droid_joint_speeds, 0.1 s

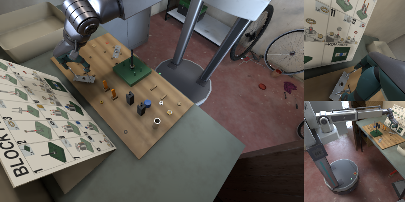R joints 14 83 278 -28 -65 54, 821 -267 896, -10 5 -99, 46 -88 -10, 41, tips 15 5 122, 15 88 122, 7 34 83, -9 31 75, -18 31 66. Torso joints 705. Base. Camera 989 154 1325, -46 -21 -86, -57 82 11

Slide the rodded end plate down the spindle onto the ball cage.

[0.00, 0.00, 0.000, 0.00, 0.00, 0.00, 0.48, 0.000, 0.000, 0.000, 0.000, 0.000, 0.000, 0.000, 0.000, 0.000, 0.000, 0.000, 0.000, 0.000, 0.000, 0.000, 0.000, 0.000, 0.000, 0.00]
